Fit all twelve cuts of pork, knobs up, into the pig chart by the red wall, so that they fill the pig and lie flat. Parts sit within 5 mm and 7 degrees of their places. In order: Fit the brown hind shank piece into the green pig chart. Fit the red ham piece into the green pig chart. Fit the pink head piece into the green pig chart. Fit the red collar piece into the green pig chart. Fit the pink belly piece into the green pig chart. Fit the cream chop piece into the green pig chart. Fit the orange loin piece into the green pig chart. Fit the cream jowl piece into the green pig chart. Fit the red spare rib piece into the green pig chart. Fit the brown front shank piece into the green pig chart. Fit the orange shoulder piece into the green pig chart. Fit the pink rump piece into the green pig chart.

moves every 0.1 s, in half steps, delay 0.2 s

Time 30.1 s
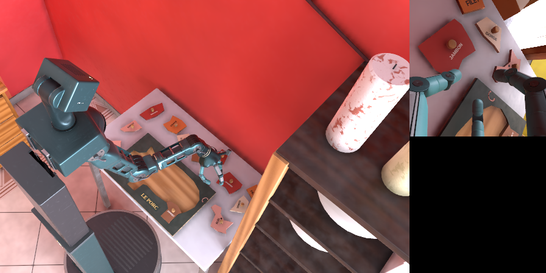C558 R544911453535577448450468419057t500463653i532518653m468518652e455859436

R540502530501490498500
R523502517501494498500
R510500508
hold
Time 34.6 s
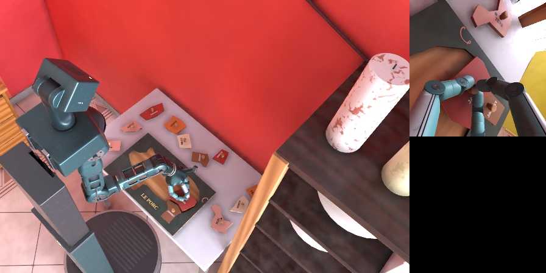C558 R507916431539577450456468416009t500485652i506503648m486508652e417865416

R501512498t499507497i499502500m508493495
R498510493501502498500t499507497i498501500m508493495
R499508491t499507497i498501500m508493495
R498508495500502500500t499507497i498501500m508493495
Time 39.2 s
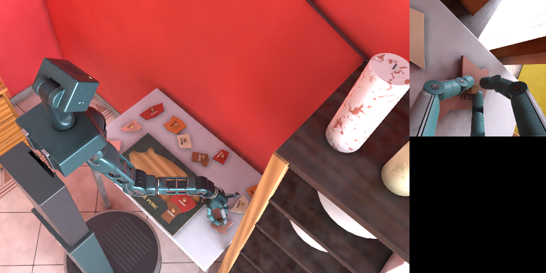C558 R548922405530576442441468426013t500484652i511506651m486508652e456860422

R497480503m513492493
R495460509i499499500
R490452522500496500500
R481454538500492500500
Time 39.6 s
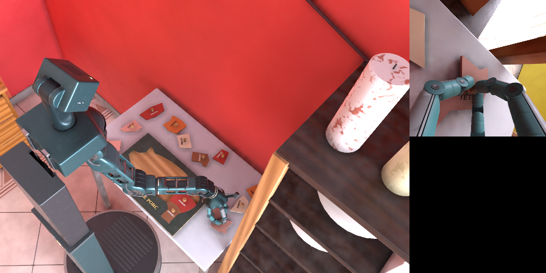C558 R548921406529576443441468426007t500485652i504502647m486508652e455861422

R472466558500486500500
R461480573500482500500i499500500m512492493
R454490585500480500500
R448496591500478500500i500500501m511492493
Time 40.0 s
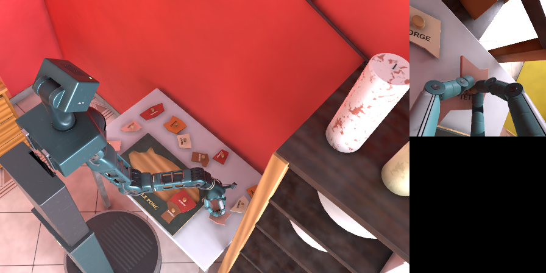C558 R544911414533576445445468423007t500485652i504502648m486508652e450862423

R444500590500476500500t500509495m511492493
R442502589500476500500t500509496m511492494
R439502586500474500500i501501500m510492494
R435500580500472500500t500508496m510492494
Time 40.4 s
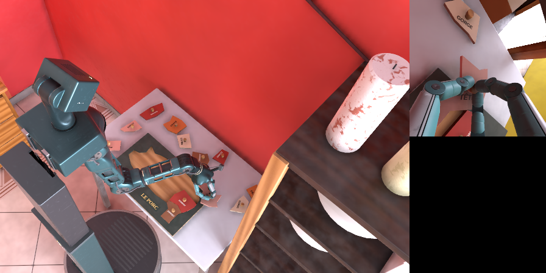C558 R534910433542576451458468415007t500485652i504502648m486508652e440865425

R431500574502472501500i502501501m509492494
R427500573501470503500m510492494
R423500567499468502500t500510495i499500500m512490493
R421500562500468500500i497498498m512490492
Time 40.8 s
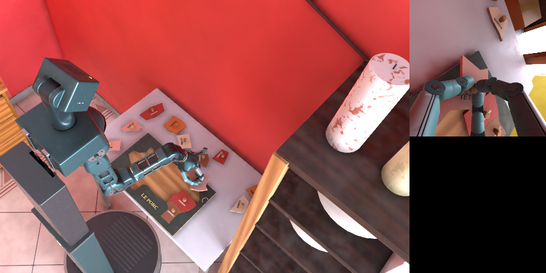C558 R520910451551576460476468408008t500485652i505503648m486508652e431866423

R416500558500466500500m512490492
R411500554502464501500m512490492
R409500549502462501500i498499499m512490492
R406500545500462500500m512490492
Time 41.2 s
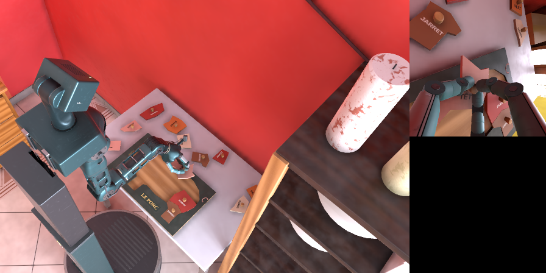C558 R503910465559576473499467406008t500485652i505503648m486508652e423866417

R402502544499462502500m512490492
R403502540499462502500t499511495m512490492
R410502534500464500500t499511495m512489492
R421506528502468501500m512489492
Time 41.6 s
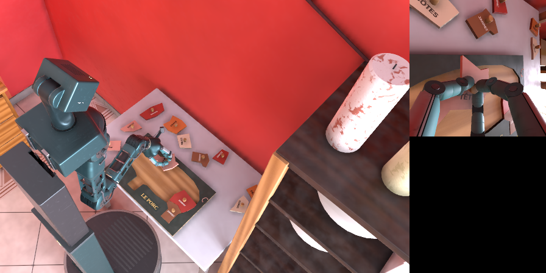C558 R483910476564576490525467409008t500485652i505503648m487508652e419865407

R440514522501476503500t499510495m512489492
R458522516499484502500t499510495m512489492
R475526510499490502500t499510495i499499500m512489492
R488524504t499511495m512489492
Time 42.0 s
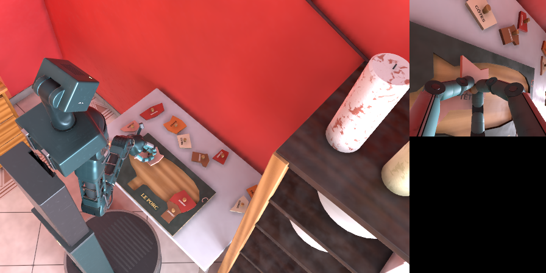C558 R466912482565576505545467417008t500485652i505503648m487508652e421864401

R497514501502498501500t499511495m512489492
Rt499510495m512489492
Rt499510495i500500499m511490493
Rt499510495i501500500m511490493
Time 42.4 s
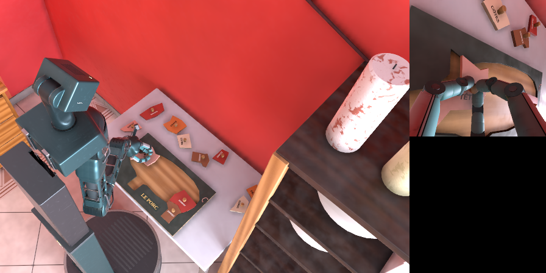C558 R463916484564576508549467419008t500485652i505503649m487508652e422863400

R500500500t499509495m510490493
R497504501501500498500t499510495m512489492
R497508503501502496500t499511495i499499500m512489492
R499510504t499511495m512489492
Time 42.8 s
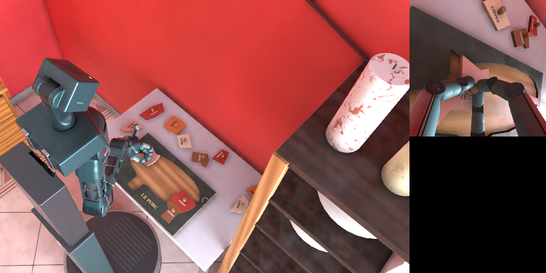C558 R463916484564576509550468419008t500485652i506503648m487508652e421863400

R499510504t499511495m512489492
R496510509t499511495m512489492
R494506517t499511495m512489492
R493502519t499510495m512489492
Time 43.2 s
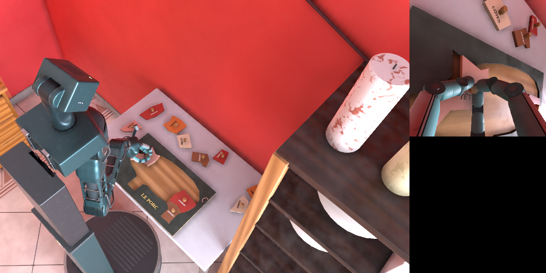C558 R463918484565575509548467419008t500485652i506503649m487508652e422864400

R495502513t499510495m512489492
R498504506t499510495m511489492
R499506502t499510495i501500500m511489492
Rt499510495m511489492
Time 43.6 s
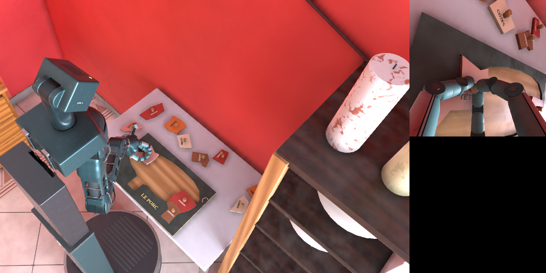C558 R461919488565575509548467419008t500485652i505503649m487508652e423864403

R502502501t499510495m511489492
Rt499510495i499499500m512489492
Rt499510495i498499499m512489492
Rt499508496i499499499m509491494
Rt500503499i500500499m503497499
R500498500t500499500i501501500m499500500
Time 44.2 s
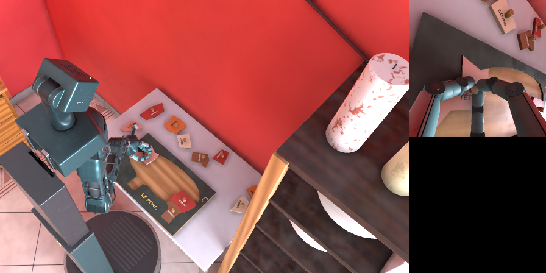C558 R461920488565575509548467419008t500485652i506503649m486508651e423864403

Rt500499500i502501500
R502496501t500498500i503502501m499501500
R502486501t500498500m498501500
R504474501t500494500i507504502m495503500
R517466500t500489500i514508502m489506500
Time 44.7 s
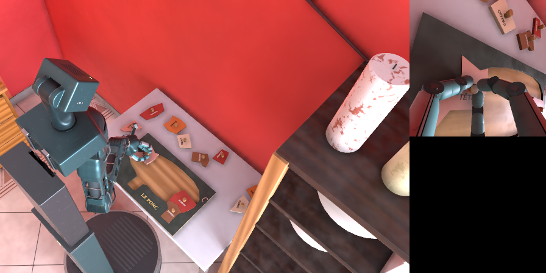C558 R461920488565575509548467419013t500483652i507504649m484509652e423864403

R533466502501504498500t500484500i519511502m486508500
R557474502501506496500t500486500i518510502m487507500
R578486504500506496500m493504500
R595494504498508495500i507504501
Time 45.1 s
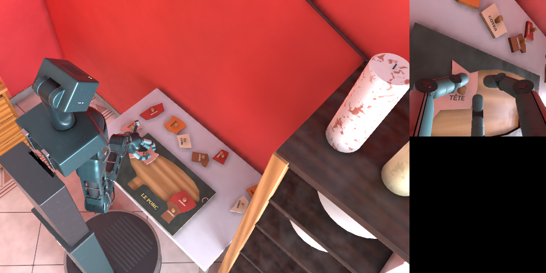C558 R465913488566575508547467418036t500472652i519511651m475514652e422864404

R603498505500510494500m499501500
R607500507500510494500
R607500507500510494500
R607500505500510494500
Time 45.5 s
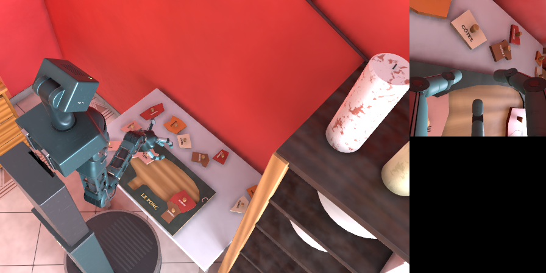C558 R484911489569573504541466416056t500463652i531518652m468518652e422865412

R607500505498510493500
R607500505498508493500
R605500506500508494500
R606500504500510494500
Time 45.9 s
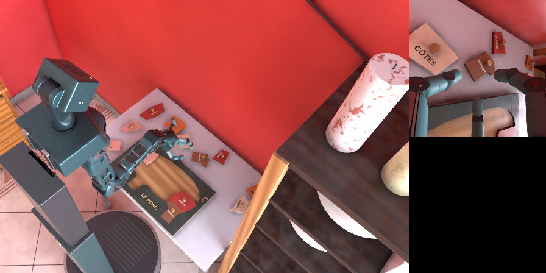C558 R508911489572569499534464413057t500463652i532518652m468519652e429866424

R603500505500510494500
R592502505500508496500
R578502504500506496500
R555502502501504496500
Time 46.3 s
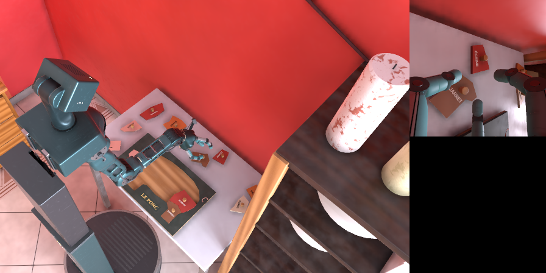C558 R530911490575566494526462411057t500463652i532518652m468519652e442863435

R533500502501504498500
R515500501
hold
hold
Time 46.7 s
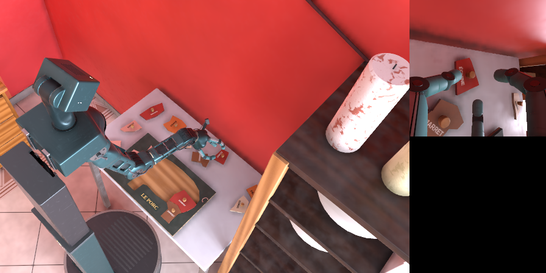C558 R543912490576564491522462410057t500463652i532518652m468519652e451859440

hold
R519518496t500505500i495497500m504498500
R536534495t500511500i490494500m509495500
R540538496t500511500i490494500m510494500
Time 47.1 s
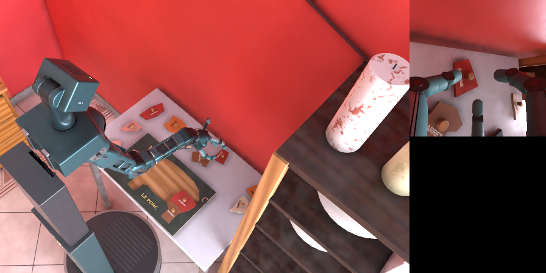C558 R544912491576564491521462410057t500463652i532518652m468519652e452859440

R531536497t500512500i489494500m510494500
R516528498t500512500i489494500m510494500
R505518498t500510500i491495500m510494500
R500510500t500503499i495497498m504498499
